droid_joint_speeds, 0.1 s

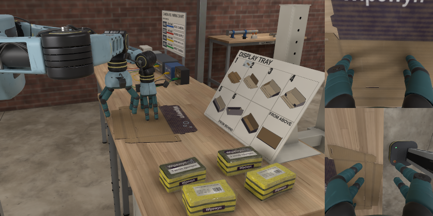R joints 96 47 -96 115 -87 87 68, 420 -149 121, -1 0 -100, -100 1 1, 70, tips 19 -43 131, 19 43 131, -19 43 131, -19 -43 131. L joints 82 11 -97 57 -93 76 -49, 578 63 14, 3 -1 -100, -10 -99 0, 112, tips 19 66 131, 19 -66 131, -19 -67 131, -19 67 131. Torso joints 783. Base. Camera 277 -1018 460, 30 89 -36, 95 -32 -1

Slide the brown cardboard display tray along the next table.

[0.00, -0.01, 0.00, -0.01, 0.00, 0.00, 0.00, 0.38, 0.000, 0.000, 0.000, 0.000, 0.000, 0.000, 0.000, 0.000, 0.000, 0.000, 0.000, 0.000, 0.05, 0.44, -0.10, 1.05, -0.11, 0.05, 0.73, 0.00, 0.000, 0.000, 0.000, 0.000, 0.000, 0.000, 0.000, 0.000, 0.000, 0.000, 0.000, 0.000, 0.000, 0.000, 0.000, 0.00]
